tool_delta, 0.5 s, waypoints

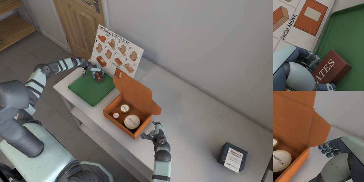R 70 968 423, -48 81 32, 55 0 83, 81, tips 12 -10 103, 18 89 104, 4 90 105, -11 90 102. L -286 1142 933, -1 100 0, -92 -1 -39, 40, tips 14 -12 104, 18 -65 105, 3 -65 105, -11 -65 102. Base. Camera 1166, 0 82 57, 100 0 0

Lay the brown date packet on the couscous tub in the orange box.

R500500500500500499500t500501500i500500500m499500500r500500500 L518508430500500500485t500489498i500506499m500504499r500502500 B500500500
